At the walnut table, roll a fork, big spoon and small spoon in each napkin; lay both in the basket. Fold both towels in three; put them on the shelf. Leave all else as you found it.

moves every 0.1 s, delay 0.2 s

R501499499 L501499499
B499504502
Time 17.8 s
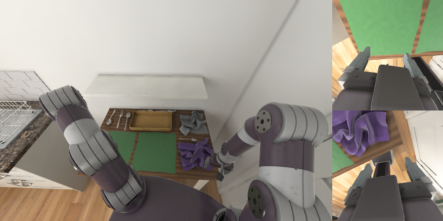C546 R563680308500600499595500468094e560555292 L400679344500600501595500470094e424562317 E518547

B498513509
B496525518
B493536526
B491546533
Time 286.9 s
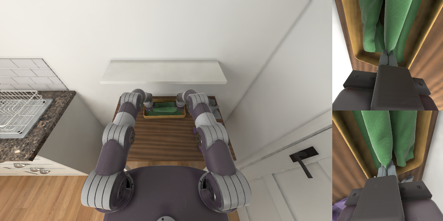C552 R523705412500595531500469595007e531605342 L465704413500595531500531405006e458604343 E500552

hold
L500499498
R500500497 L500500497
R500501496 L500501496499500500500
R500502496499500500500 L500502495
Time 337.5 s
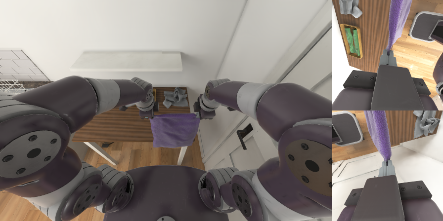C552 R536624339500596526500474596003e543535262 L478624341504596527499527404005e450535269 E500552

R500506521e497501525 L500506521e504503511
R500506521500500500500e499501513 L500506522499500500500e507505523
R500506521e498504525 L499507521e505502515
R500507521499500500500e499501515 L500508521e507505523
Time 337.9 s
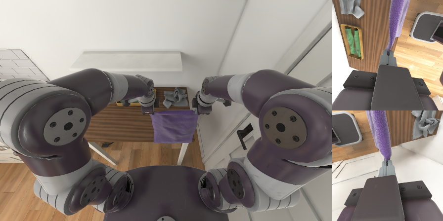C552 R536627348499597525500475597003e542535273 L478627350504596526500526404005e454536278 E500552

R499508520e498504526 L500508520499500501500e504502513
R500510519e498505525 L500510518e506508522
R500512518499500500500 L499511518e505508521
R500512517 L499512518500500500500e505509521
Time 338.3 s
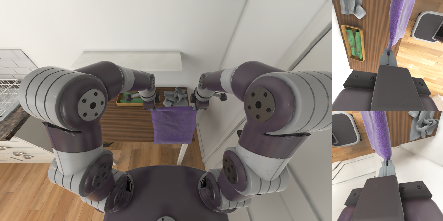C552 R536631357499597524500476597003e541537284 L478630359503597525500525403005e457539288 E500552

R500512517 L500512516e505509520
R500511515500500499500 L500512514500500500500e504509518
R499510513 L499510512e504509516
R499507509 L499507509499500500500e503507513
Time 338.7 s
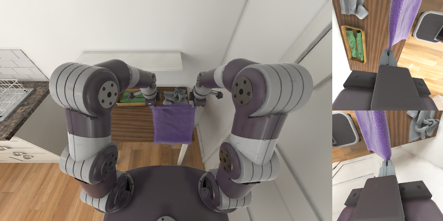C552 R536637365499597523500477597003e541540294 L478636367503597524500524403005e459542297 E500552

R500504505 L499505505e502505509
L500502502e501503505
R500500499 Le501501502
hold
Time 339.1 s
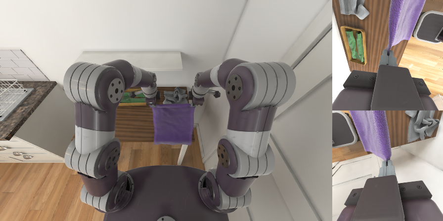C552 R536640369500597523500477597003e540543299 L478640371503597523500523403005e460545302 E500552

hold
hold
R500499499499500500500
hold
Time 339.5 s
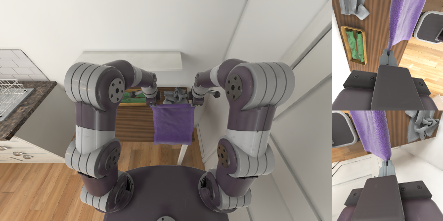C552 R536640369500597523500477597003e540543300 L478640371503597523500523403005e460545303 E500552

hold
hold
hold
hold
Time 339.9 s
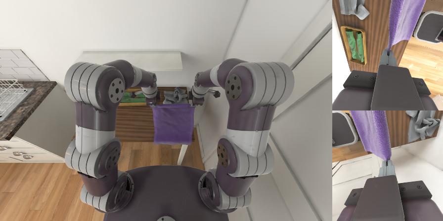C552 R536640369500597522500478597003e540543300 L478640371503597523500523403005e460545303 E500552

hold
R500499502 L499499502
R500499505501500500500 L499499505
R499500509 L500500509501500500500
R499500513501501501500 L500500513502500500500
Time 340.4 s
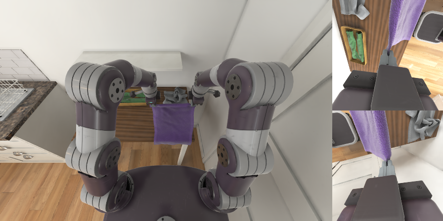C552 R536640370500597522500478597003e540543301 L478640372503597523500523403005e460545303 E500552

R500500517502501501500 L500500516
R500499518503500500500 L500500518502500500500
R500499517 L500500517
R500500514502500500500 L499500514502500500500
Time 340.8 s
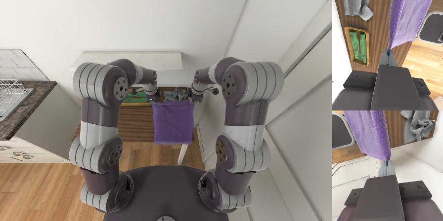C552 R536640377499597524501476597003e540545304 L478640379503597524500525403005e461548307 E500552

R500500510 L499499510
R500499506 L499499506
R500498502 L500499502501500500500
R500499500
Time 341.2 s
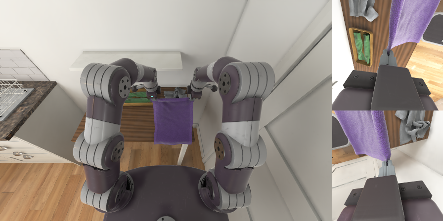C552 R536641383499596527500473596003e540548308 L478640384503596527500527404005e461550310 E500552

hold
L499499499
hold
hold
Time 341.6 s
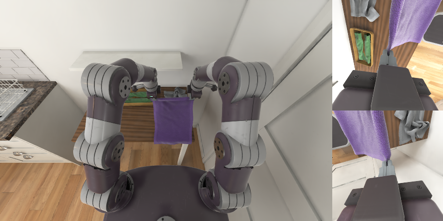C552 R536640383499596527500473596003e540548309 L478640385503596527500527404005e461551311 E500552

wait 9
R500497499 L500498499
R500496500501500500500 L500496500
R500494502 L500494502501499500500
R500492503501500500500 L499492503
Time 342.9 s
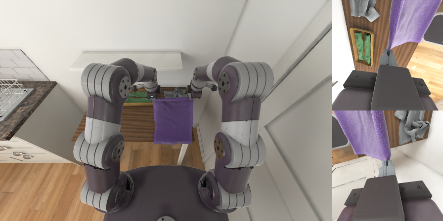C552 R536640383499596527500473596003e540548309 L478640385503596527500527404005e461551311 E500552

R500491504502500500500 L499491504502500500500
R499490504 L500490505
R499490504502500500500 L500490504501500500500
R500491503502500500500 L500492503501500500500
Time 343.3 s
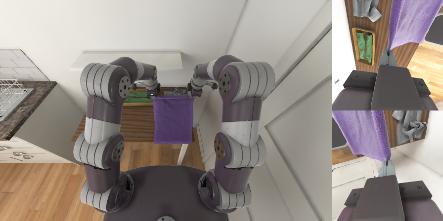C552 R536638385499596529500471596003e540548308 L478637387503596529500529404005e461550311 E500552

R500493502 L500493502
R500495501501500500500 L500495501501500500500
hold
L499499499
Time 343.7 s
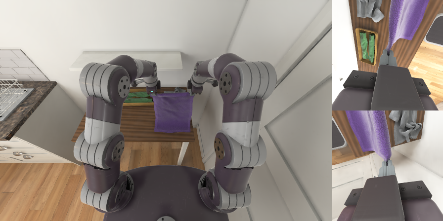C552 R536634387499595531500469595003e540547307 L478634389503595530500530405005e461550310 E500552

hold
hold
hold
R500497496 L500497496
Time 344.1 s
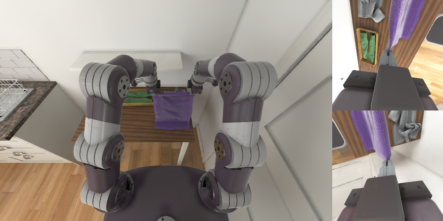C552 R536634387499595531500469595003e540547307 L478634389503595531500531405005e461550310 E500552

R500494493 L500494494
R500490489501500500500 L500489490501500500500
R500486486 L500486486
R500483483 L500484483501500500500
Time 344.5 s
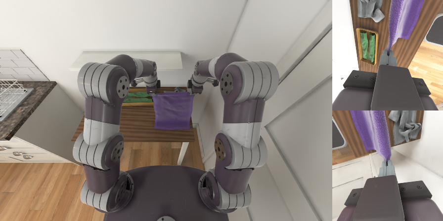C552 R536633386499595531500469595003e540546306 L478633388503595531500531405005e460549309 E500552

R500483482501500500500 L500483482501500500500
R500483482 L500483482501500500500
R500483482501500500500 L500483482501500500500
R500483482 L499483481
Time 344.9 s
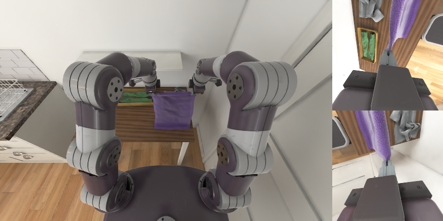C552 R536626380499594533500467594003e541542298 L478626382503594533500533405005e459544302 E500552

R500485480 L499484480501500500500
R500487479501500500500 L500487479
R500489478 L500490478501500499500
R499492477 L500492477
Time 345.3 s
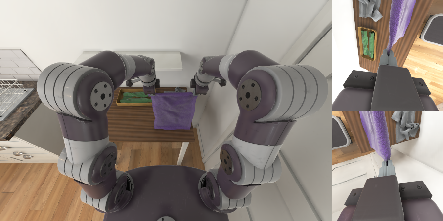C552 R536620372499594534500466594003e541538289 L478619374503594534500534406005e457540293 E500552

R499493476 L500493476
R500494476501499500500 L500494476
R500495475 L500495476501500500500
R500497475 L500496475
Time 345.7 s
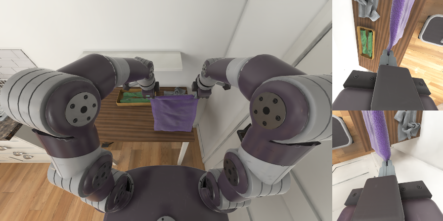C552 R536616363499594535500465594003e542535279 L478616364504593535500535406005e455537283 E500552

R500498475 L499498475
R500500477 L500499478
R500501480 L500500481500501499500
R500501486 L500501485
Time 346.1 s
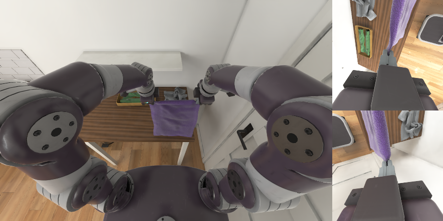C552 R536615352498593536500464593003e543534268 L478615354504593536501536407005e452535274 E500552

R500500491 L500501490
hold
R500499499 L500499499
hold
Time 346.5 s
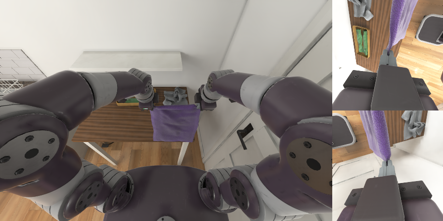C552 R536615346498593536499464593003e543534262 L478615348505593536500536407005e450534269 E500552

hold
hold
hold
hold
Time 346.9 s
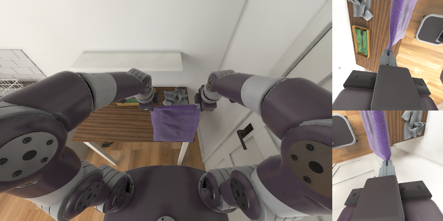C552 R536615346498594535500465594003e543534262 L478615347505593536500536407005e450534268 E500552

hold
hold
hold
hold
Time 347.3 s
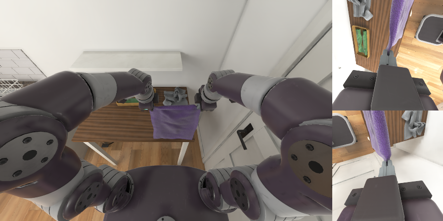C552 R536615346498593535500465593003e543534262 L478615347505593536500536407005e450534269 E500552

hold
hold
hold
hold
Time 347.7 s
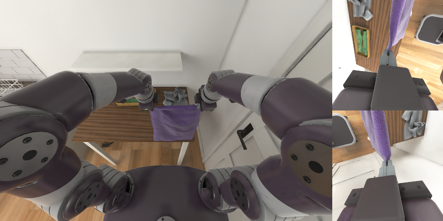C552 R536615346498593535500465593003e543534262 L478615347505593536500536407005e450534269 E500552

hold
hold
hold
hold
